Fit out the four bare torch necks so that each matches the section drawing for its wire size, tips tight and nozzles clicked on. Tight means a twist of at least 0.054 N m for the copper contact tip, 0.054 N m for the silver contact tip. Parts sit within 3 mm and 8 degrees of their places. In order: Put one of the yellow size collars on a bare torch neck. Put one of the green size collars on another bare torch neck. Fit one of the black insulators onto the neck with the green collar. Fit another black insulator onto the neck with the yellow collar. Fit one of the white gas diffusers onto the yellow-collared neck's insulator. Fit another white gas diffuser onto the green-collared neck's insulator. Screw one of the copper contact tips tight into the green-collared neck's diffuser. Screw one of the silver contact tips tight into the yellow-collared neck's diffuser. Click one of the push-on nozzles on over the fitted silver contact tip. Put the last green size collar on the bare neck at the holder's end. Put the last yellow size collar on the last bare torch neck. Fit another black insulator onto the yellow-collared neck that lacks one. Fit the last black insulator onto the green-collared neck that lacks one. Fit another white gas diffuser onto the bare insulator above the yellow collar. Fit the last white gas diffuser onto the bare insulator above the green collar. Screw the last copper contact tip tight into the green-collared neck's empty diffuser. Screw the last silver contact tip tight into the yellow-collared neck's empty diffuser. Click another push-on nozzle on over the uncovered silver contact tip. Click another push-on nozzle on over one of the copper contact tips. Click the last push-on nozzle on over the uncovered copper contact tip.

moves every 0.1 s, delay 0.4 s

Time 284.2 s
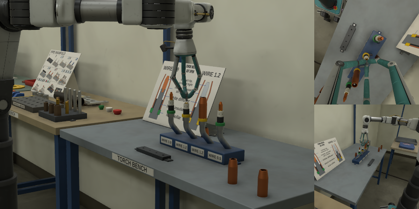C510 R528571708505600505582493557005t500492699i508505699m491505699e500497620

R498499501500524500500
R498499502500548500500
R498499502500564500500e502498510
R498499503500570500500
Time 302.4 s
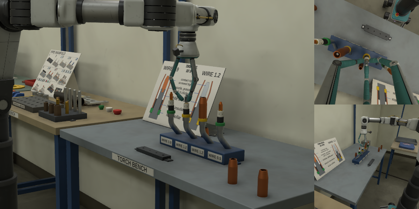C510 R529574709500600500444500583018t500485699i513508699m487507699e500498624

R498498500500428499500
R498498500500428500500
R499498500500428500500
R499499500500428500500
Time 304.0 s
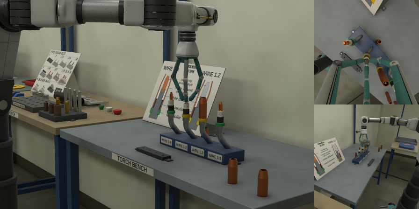C510 R529574709500600500585500447018t500485700i513508699m486508700e500498624

R499498500500465500500t500500499i496498500m501499499
R499498500500486500500i496498500
Rt500506498i495497498m507497498
Rt500513496i489493495m514493495
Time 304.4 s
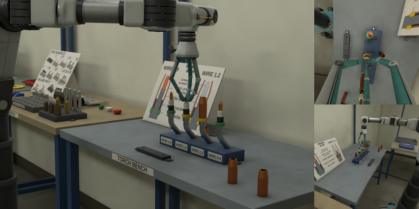C510 R528574709500600500594500533011t500489700i510506699m490506700e500499624

Rt500514496i486492493m516491494
R499499500500513500500i485491493
R499499500500537500500m516490493
R499499500500558500500t500513495
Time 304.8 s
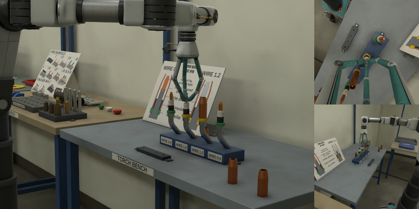C510 R529574709500600500580500560008t500489699i509505700m490505699e500498624

R498499500500568499500t500514495i484492493
R498499500500571499500t500515495i482491492m518489492
R499499500500572500500t500517494i480489491m520488491e500500500
R499499500500572500500t500517493i480489490m521487490
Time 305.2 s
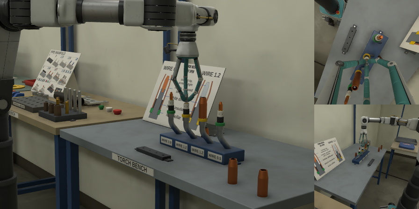C510 R529574709500600500589500546006t500491699i508505699m492505699e500498624

R499499500500572500500
R499499500500572500500
R499498500500573500500e500498499
R499498500500573500500
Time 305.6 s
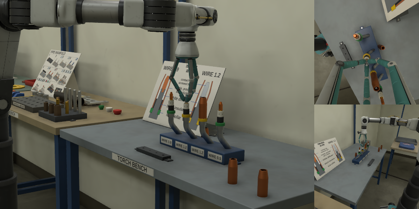C510 R528574709500600500593500463006t500491699i508505699m492505699e500499624

R499498500500572499500
R498498500500572499500
R498499500500572500500
R498499500500572500500
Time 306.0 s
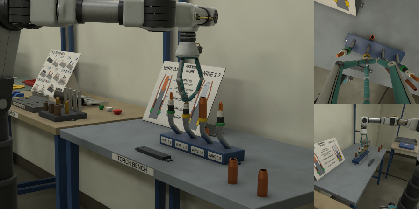C510 R529574709500600500530500405005t500491699i508505699m492505699e500498624

R498498500500572500500
R498498500500572500500e500499500
R498498500500572500500
R498498500500573500500i480490491
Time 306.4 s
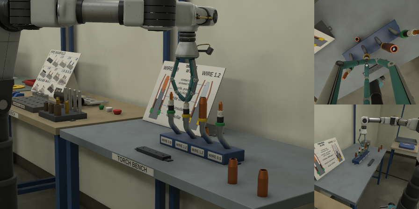C510 R529574709500600500445500417005t500492699i508505699m492505699e500498624

R498499500500573500500
R498499500500572500500
R498498500500572500500
R498498500500572500500e500500500
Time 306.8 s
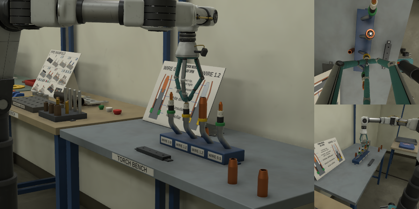C510 R529574709500600500400500490005t500492699i508505699m492505699e500498624

R498498501500572500500
R498498501500559500500t500508497i490495496m511493495
R498499501500536500500t500501500i499500500m500500501
Rt500499500i501501500m499501500
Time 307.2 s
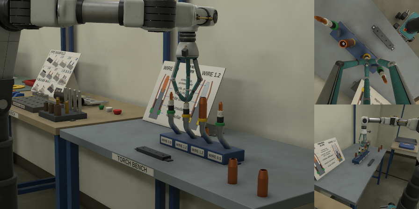C510 R529574709500600500430500571005t500492699i508505699m492505699e500499624

Rt500499500i501501500m499501500
Rt500499499i501501499m498501499
Rt500498500i502502500m498501500
Rt500497500i503502500m497502500
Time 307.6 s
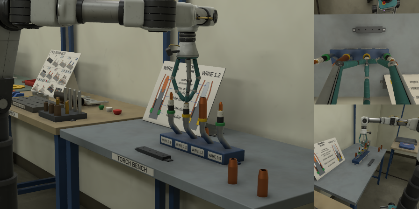C510 R529574709500600500495500600007t500490699i509505699m492505700e500499624

Ri502501500
R499498499500488500500m498501500
R499498499500466500500t500499500i501500500
R499498500500447500500e500498499
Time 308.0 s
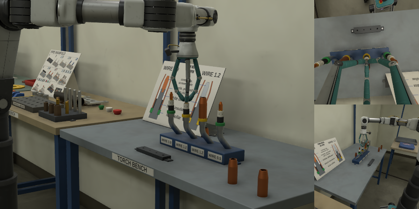C510 R529574709500600500498500600012t500488699i511507699m490507699e500499624

R498498500500437500500
R498498500500434500500
R498499500500433500500
R499499500500433500500
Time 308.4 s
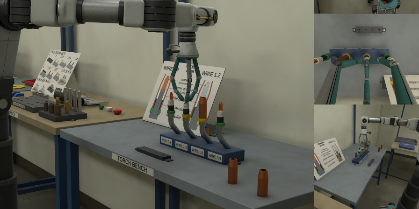C510 R529574709500600500483500599017t500485699i513508699m487508700e500499624

R499499500500433500500
R498499500500433500500t500499500e500499500
R498499500500432499500
R498498500501432499500
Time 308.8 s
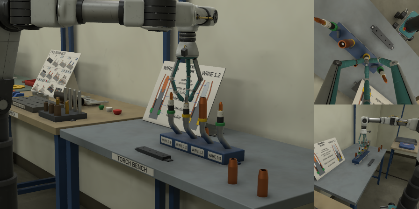C510 R529574709500600500418500557018t500485699i513508699m487508700e500498624

R498498500500433500500
R499498500500433500500
R499499500500433500500
R498499500500433500500e500500500
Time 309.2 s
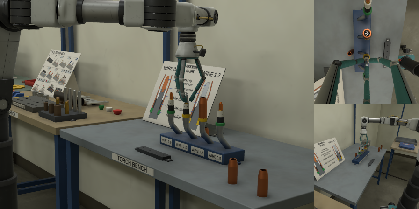C510 R529574709500600500402500478018t500484699i513508699m487508700e500498624

R498499499500433500500
R498498500500433500500
R498498500500433500500
R499498500500433500500
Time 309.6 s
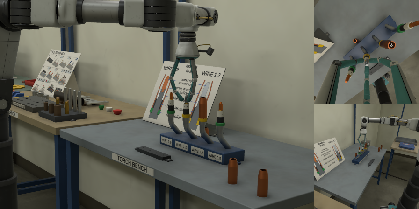C510 R529574709500600500451500413018t500484699i513508699m487508700e500499624

R498499500500433500500e500498499
R498499500500433500500
R498498500501433500500
R499498500501433500500
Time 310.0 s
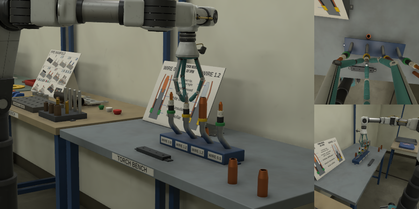C510 R529574709500600500530500405018t500484699i513508699m487508700e500499624

R499498500500433500500
R498499500500433500500t500504500i497498500m504497500
R498499500500433500500
R498499500500445500500t500504500i497498500m504497500
